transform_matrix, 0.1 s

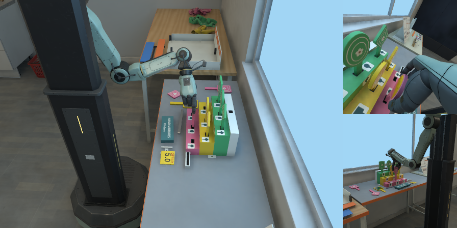R -7 -544 194, 2 -16 -99, -100 0 -2, 49, tips 19 9 149, 19 100 149, 8 54 76, -13 52 67. Base. Camera -1079 -495 994, 78 5 -63, 6 -100 -1
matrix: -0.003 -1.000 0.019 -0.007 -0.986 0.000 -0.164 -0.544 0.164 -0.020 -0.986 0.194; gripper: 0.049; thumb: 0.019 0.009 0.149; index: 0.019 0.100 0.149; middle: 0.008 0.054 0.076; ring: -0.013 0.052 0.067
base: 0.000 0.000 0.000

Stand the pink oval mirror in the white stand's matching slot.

matrix: -0.003 -1.000 0.018 -0.007 -0.986 0.000 -0.164 -0.544 0.164 -0.019 -0.986 0.188; gripper: 0.034; thumb: 0.020 0.022 0.149; index: 0.020 0.088 0.148
